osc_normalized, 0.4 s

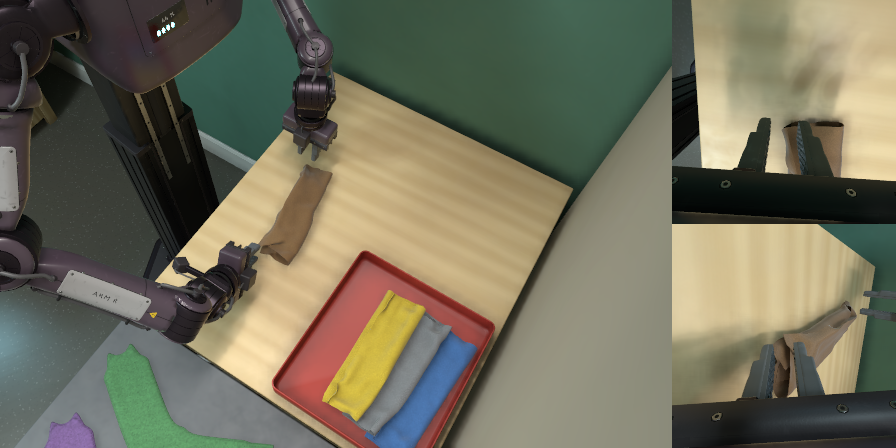R 254 -65 836, -24 76 -60, -20 56 80, 18. L 176 200 848, -6 -1 -100, 98 19 -6, 25. Base. Camera 722 -386 1957, -30 38 -88, 76 64 2

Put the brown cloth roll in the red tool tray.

[0.034, 0.007, 0.104, -0.069, -0.190, 0.272, 0.46, 0.023, 0.009, 0.062, 0.000, -0.015, 0.026, 0.32, 0.000, 0.000, 0.000]
